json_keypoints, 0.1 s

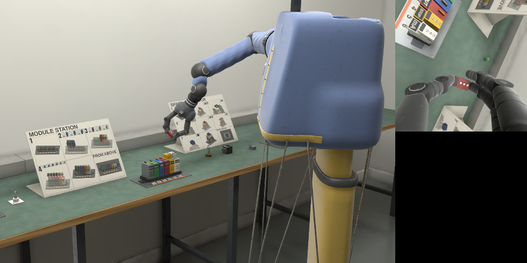R 566 -513 182, 51 -17 -84, 79 -28 54, 26, tips 0 -25 177, 15 19 177, -15 27 178. Base. Camera 335 2030 853, 4 -97 -25, -100 -4 1
{"arm": {"points": [504.7, -492.1, 283.3, 548.0, -506.2, 170.0, 584.2, -519.2, 194.6], "thumb": [0.0, -25.2, 176.8], "index": [15.2, 19.2, 177.0], "middle": [-15.2, 26.7, 178.4]}, "base": [0.0, 0.0, 0.000]}

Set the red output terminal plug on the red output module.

{"arm": {"points": [520.8, -452.6, 283.7, 568.9, -455.3, 172.7, 593.1, -466.1, 187.7], "thumb": [0.0, -20.0, 175.4], "index": [15.2, 18.9, 176.9], "middle": [-15.2, 17.7, 176.1]}, "base": [0.1, 0.2, 0.000]}
